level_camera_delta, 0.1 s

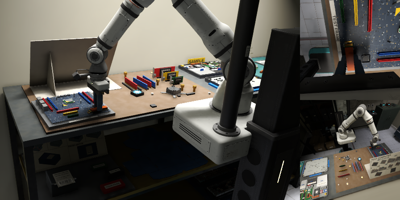R -184 527 1141, 0 100 0, -55 0 83, 19. Base. Camera 1430, 2 39 92, 100 -6 0

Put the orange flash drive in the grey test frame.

R500507500500500500481
